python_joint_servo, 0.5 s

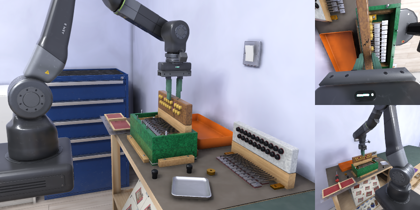R joints -10 29 87 0 64 99, 533 15 190, 0 0 -100, -100 -1 0, 25. Torso joints 487. Base. Camera 161 -893 387, 32 92 -23, 95 -32 1
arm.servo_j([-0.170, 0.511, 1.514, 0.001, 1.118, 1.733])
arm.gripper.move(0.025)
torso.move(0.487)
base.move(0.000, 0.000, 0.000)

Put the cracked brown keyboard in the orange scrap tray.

arm.servo_j([-0.172, 0.482, 1.446, 0.001, 1.217, 1.735])
arm.gripper.move(0.000)
